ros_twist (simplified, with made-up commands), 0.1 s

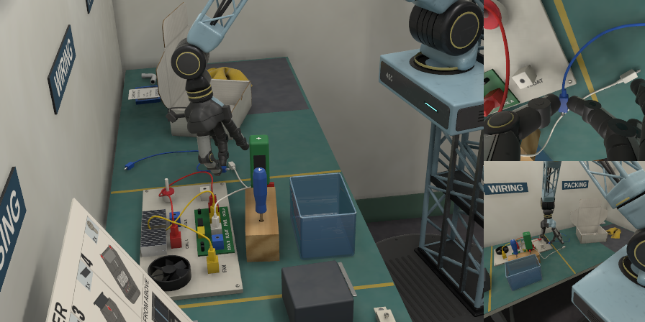R 666 1 78, -15 11 -98, -61 -79 0, 8, tips 0 -18 175, 30 95 176, 0 13 177, -30 103 174. Base. Camera 1009 1405 893, -24 -84 -49, -95 30 -5

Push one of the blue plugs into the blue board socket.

twist: {linear: {x: 0.075, y: 0.125, z: -0.006}, angular: {x: 0.05, y: 0.11, z: 0.62}}
gripper: {position: 0.000}
thumb: {thumb_x: 0.000, thumb_y: 0.000, thumb_z: 0.000}
index: {index_x: 0.000, index_y: 0.000, index_z: 0.000}
middle: {middle_x: 0.000, middle_y: 0.000, middle_z: 0.000}
ring: {ring_x: 0.000, ring_y: 0.000, ring_z: 0.000}
cmd_vel: {linear: {x: 0.000, y: 0.000}, angular: {z: 0.00}}
